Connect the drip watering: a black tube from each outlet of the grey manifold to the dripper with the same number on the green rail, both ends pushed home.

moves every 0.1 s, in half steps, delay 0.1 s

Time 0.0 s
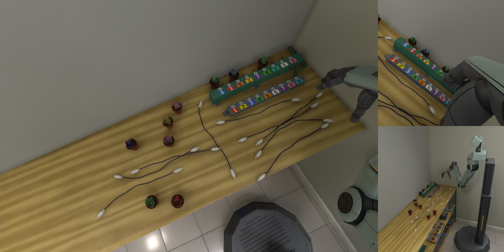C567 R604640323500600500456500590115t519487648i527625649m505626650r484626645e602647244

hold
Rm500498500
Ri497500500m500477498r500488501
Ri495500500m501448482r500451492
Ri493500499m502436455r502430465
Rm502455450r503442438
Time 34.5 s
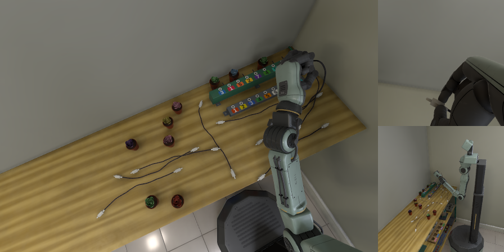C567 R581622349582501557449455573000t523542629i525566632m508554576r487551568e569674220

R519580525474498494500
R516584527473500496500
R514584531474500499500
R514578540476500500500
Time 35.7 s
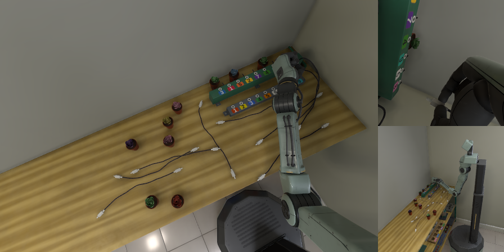C567 R598666386581526552447495585000t523542629i525566632m508554576r487551568e570669244

R534544587491498505500
R531542579492498503500
R527538570492498503500
R523534559
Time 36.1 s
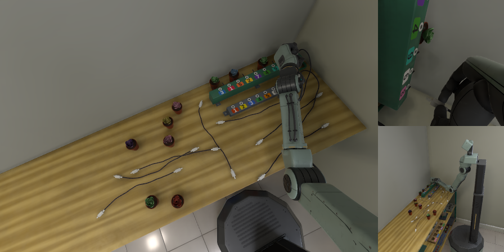C567 R605675404581531550447500585000t523542629i525566632m508554576r487551568e573661263

R519532549496498503500
R513528539
R510524531
R508520521
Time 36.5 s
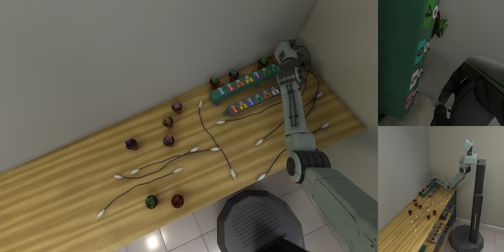C567 R609682414580533550447502585000t523542629i525566632m508554576r487551568e575654274

R505514513
R501508507t503522487i505478483
Rt502518491i504481487m500501498r500501498
R498500499t501514493i503485490m500501497
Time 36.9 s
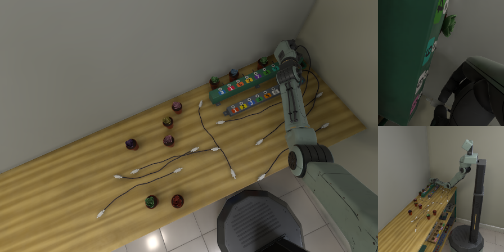C567 R610685417580533550447501585000t523542629i525566632m508554576r487551568e576651278

Rt501511495i502488492m500500498
Rm500499500
Rm500499501r500500501
R500502500
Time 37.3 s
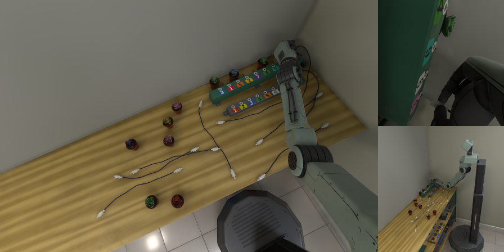C567 R610685417580533550446501584000t522542629i524566632m508554574r487552566e576651278

R498508499
R498514499
R499516497498500499500
R500514500
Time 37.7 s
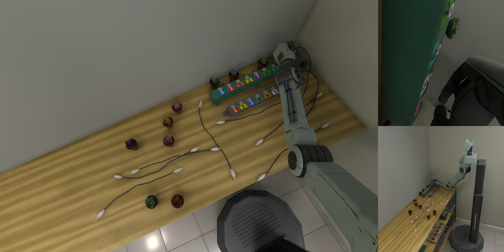C567 R610687416580533550446502584000t522542629i524566632m508554574r487552567e576650278

R500514500
R500510500
Rt502512494i503487491m500500501
R500508500t502515492i503484489
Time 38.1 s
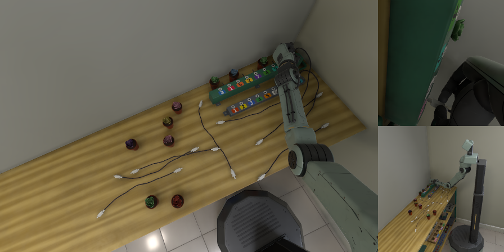C567 R610689417580533550446502584000t522542629i525566632m508554574r487552567e576650279

Rt503517491i504482488
R501508498t503520490i504480486
Rt504523487i504478483
Rt504524486i505476482
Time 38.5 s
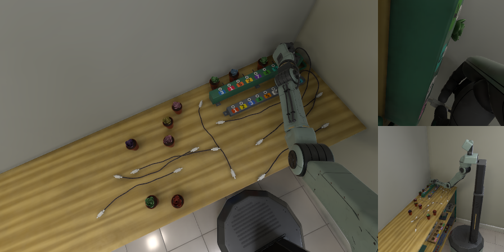C567 R610689417580533550446502584000t522542629i525566632m508554575r487552567e576650279

R501508498
R500514496
R499520493
R497526492
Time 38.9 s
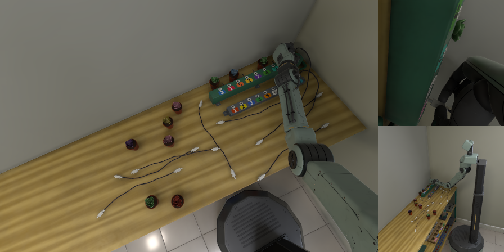C567 R610689417580533550446502584000t522542629i525566632m508554575r487552567e576650279

R499532493
R500532491
R502536492
R502540492
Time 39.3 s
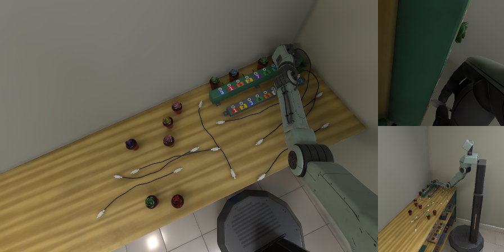C567 R609691416580533551446501584000t519543628i524567632m508554575r487552567e576650279

R502542490
R504538491
R503532493
hold
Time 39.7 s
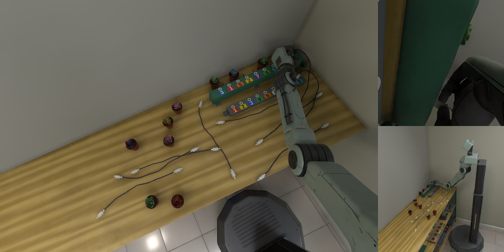C567 R609692416580532551446501584000t517543628i524567633m508554575r487552567e576650279

hold
R503522495
R502510496
R501502498
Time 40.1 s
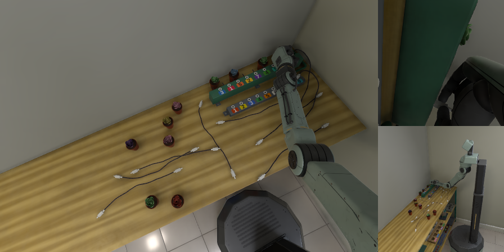C567 R609692416580533551446501584000t518543628i524567633m508554575r487552567e576650279

R500496500
R498496499
hold
hold
Rt503513494i502487492
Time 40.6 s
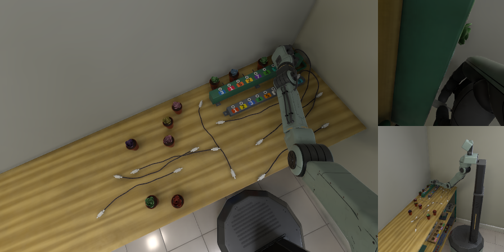C567 R609692416580533550446502584000t519543628i525567633m508554575r487552567e576650279

R500500500t499500500i500499500
Rt500499500i500501500
hold
Rt500499500i500501500
R501498498t500499500i500501500
